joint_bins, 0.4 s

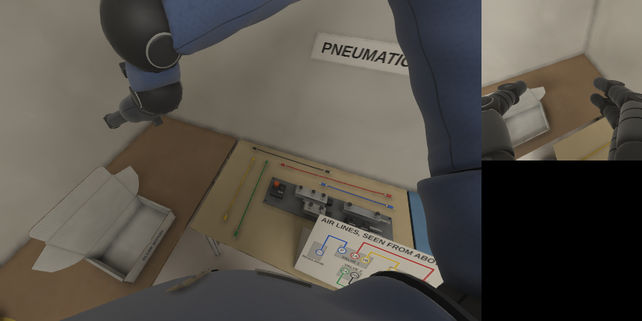R joints 113 5 -92 132 -69 -34 -91, 547 285 586, 55 55 -62, 67 -74 -6, 109, tips 0 -70 177, 15 62 178, -15 62 178. Torso joints 915. Base. Camera 130 -1 923, 60 1 -80, 2 -100 0

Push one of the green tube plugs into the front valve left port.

130 138 99 126 135 131 138 131 128 137 128 128 116 123 128 116 123 128 128 128 128
